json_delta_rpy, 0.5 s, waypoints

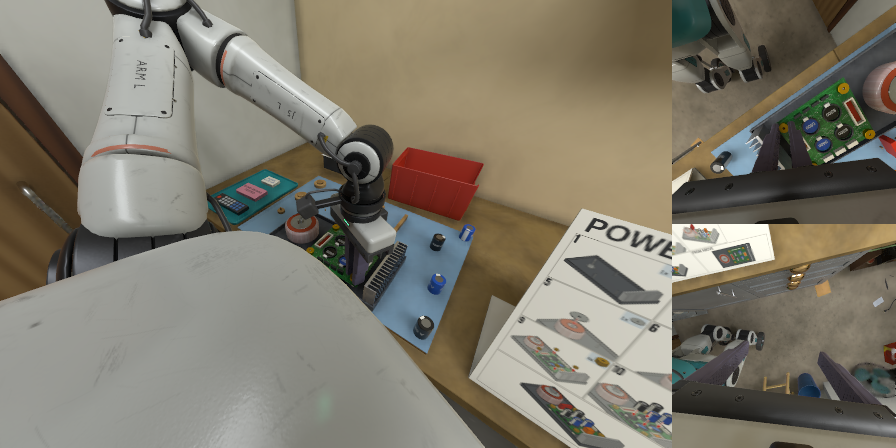R 275 -416 216, 0 0 -100, 0 -100 0, 128. L 297 282 53, 0 0 -100, 10 99 0, 16. Base. Head 58 42. Camera 115 70 440, 40 63 -67, 84 -54 0

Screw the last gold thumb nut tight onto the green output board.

{"right": {"position": {"x": -0.2, "y": 0.2, "z": 0.1}}, "left": {"position": {"x": -1.3, "y": 1.2, "z": -0.1}, "rotation": {"roll": -0.1, "pitch": 0.2, "yaw": -58.9}, "grip": 0.00}, "base": {"forward": 0.0, "left": 0.1, "turn_left": 0.0}, "head": {"pan": -0.1, "tilt": 0.0}}
